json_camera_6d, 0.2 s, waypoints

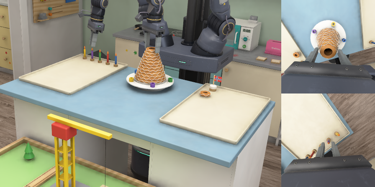R -252 -261 2160, -20 93 31, -42 -37 83, 22. L 52 -205 1847, -5 92 38, -57 -34 75, 67. Base. Camera 704, 5 -92 -39
{"right": {"position": [-0.252, -0.261, 2.160], "rotation": [-0.884, -0.036, -0.465, -0.421, -0.371, 0.828], "gripper": 0.022}, "left": {"position": [0.052, -0.205, 1.847], "rotation": [-0.821, 0.184, -0.540, -0.569, -0.342, 0.748], "gripper": 0.067}, "base": [0.000, 0.000, 0.000]}

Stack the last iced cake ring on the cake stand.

{"right": {"position": [-0.253, -0.261, 2.160], "rotation": [-0.884, -0.036, -0.465, -0.421, -0.371, 0.828], "gripper": 0.022}, "left": {"position": [0.052, -0.210, 1.846], "rotation": [-0.821, 0.182, -0.542, -0.569, -0.342, 0.748], "gripper": 0.067}, "base": [0.000, 0.000, 0.000]}
